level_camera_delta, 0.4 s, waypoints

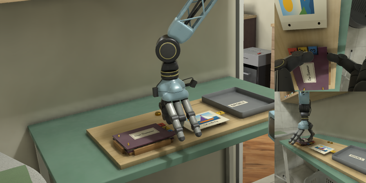R 83 505 1136, 1 100 0, 35 0 -94, 32, tips 0 -29 158, 30 125 157, 0 27 160, -30 125 157. Camera 574, -3 31 95, 100 9 0

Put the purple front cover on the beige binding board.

R501501491500488501499t500500500i500500499m500500500r500500500
